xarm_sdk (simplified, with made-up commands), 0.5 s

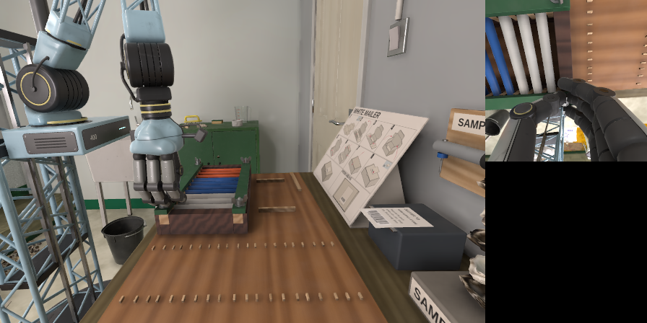R 440 -288 102, 0 0 -100, -22 -98 0, 0, tips 0 -11 174, 30 -6 172, 0 9 178, -30 7 177. Camera 595 -820 322, 3 96 -27, 100 -4 -5
arm.set_servo_cartesian([440.0, -287.9, 102.2, -179.8, -0.2, -12.7])
arm.set_gripper_position(0)
arm.move_thumb(0.0, -11.3, 174.0)
arm.move_index(30.3, -5.8, 171.5)
arm.move_middle(0.0, 9.2, 177.8)
arm.move_ring(-30.3, 7.1, 176.9)

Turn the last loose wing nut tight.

arm.set_servo_cartesian([430.7, -297.6, 103.5, -180.1, -0.1, -69.5])
arm.move_thumb(0.0, 10.5, 162.1)
arm.move_index(30.3, -5.6, 171.2)
arm.move_middle(0.0, -12.1, 167.7)
arm.move_ring(-30.3, -4.0, 172.2)
